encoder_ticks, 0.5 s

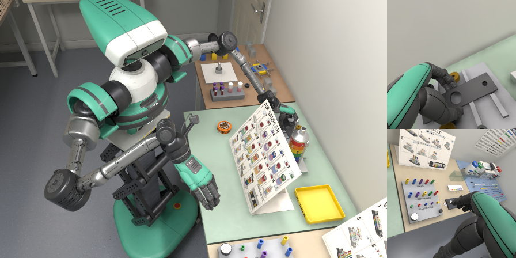R joints 81 57 -52 115 -113 97 -132, 474 -214 408, 0 0 -100, 100 0 0, 96, tips 15 -12 123, 21 106 124, 4 106 125, -13 107 122, -28 104 102. L joints 76 76 -119 77 13 -23 123, 481 591 27, 29 -3 -96, -67 -72 -18, 37, tips 15 -18 125, 24 -70 126, 6 -71 125, -10 -40 66, -21 -40 59. Torso joints 376. Base. Camera 751 -634 1188, -40 56 -72, 80 60 2
2975,2695,1459,3351,766,3149,546,96,15,-12,123,21,106,124,4,106,125,-13,107,122,-28,104,102,2913,2918,698,2927,2199,1782,3451,37,15,-18,125,24,-70,126,6,-71,125,-10,-40,66,-21,-40,59,376,0,0,2048

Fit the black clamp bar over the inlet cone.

2974,2697,1460,3352,767,3148,546,96,15,-12,123,21,106,124,4,106,125,-13,107,122,-28,104,102,3008,2991,705,3015,2341,1734,3255,12,17,-43,119,23,-57,123,6,-58,121,-10,-40,61,-21,-41,55,376,0,0,2048
